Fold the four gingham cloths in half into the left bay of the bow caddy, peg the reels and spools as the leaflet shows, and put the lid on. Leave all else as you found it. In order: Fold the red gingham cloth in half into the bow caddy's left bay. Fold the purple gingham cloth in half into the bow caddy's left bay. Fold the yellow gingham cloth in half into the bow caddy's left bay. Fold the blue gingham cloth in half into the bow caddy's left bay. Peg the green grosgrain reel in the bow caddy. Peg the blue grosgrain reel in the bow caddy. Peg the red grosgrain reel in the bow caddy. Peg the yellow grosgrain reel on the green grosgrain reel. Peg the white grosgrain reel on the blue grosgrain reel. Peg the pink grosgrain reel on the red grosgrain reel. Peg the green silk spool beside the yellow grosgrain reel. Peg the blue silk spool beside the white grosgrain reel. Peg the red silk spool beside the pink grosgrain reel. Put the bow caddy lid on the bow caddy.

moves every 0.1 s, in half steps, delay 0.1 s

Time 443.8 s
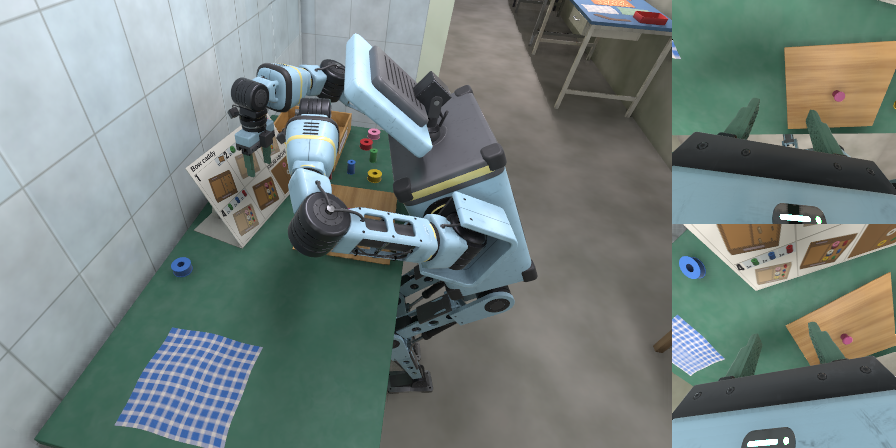C543 R446660473500600500543500590066e494620532 L488661453500600500544500590066e494623377

B517535519
B517535519
B516534518
B516533517
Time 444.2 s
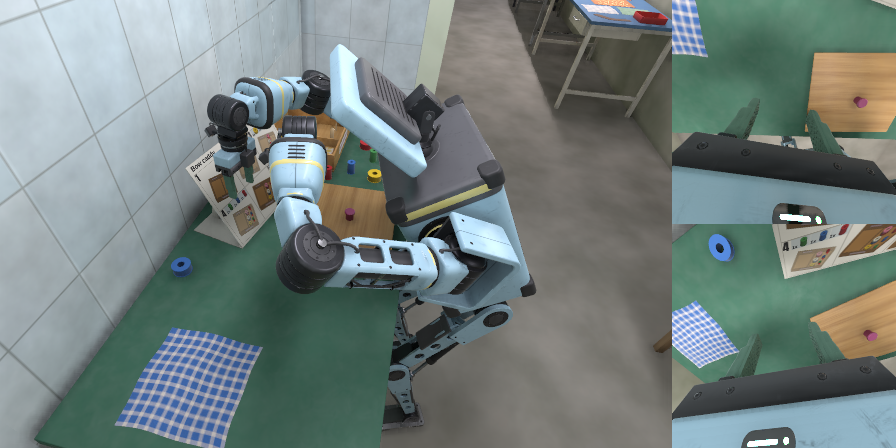C543 R438660449500600500538500592066e483620511 L481661431500600500538500592066e491623356

B515531516
B513527514
B510522512
B508517509
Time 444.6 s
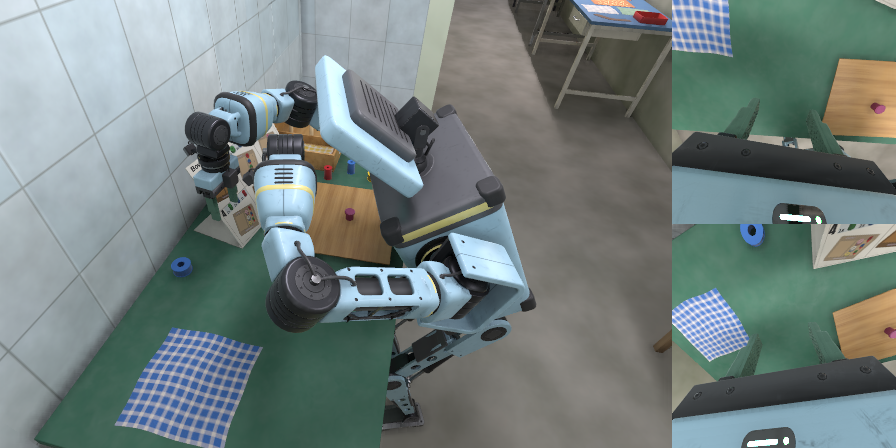C543 R433660430500600500534500594066e475620494 L476661414500600500534500594066e490623340

B506512506
hold
B501501501
B500501501
